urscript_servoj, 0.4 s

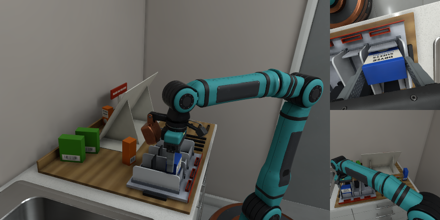R joints -26 -9 102 0 87 42, 511 219 113, 0 0 -100, 29 96 0, 75. Base. Camera 560 901 554, -1 -93 -36, -100 -1 6
servoj([-0.4520, -0.1615, 1.7888, 0.0029, 1.5125, 0.7411])
rq_move(81)
set_base([0.000, 0.000, 0.0000])

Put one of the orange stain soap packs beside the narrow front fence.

servoj([-0.4503, -0.1531, 1.7067, 0.0029, 1.5875, 0.7178])
set_base([0.000, 0.000, 0.0003])
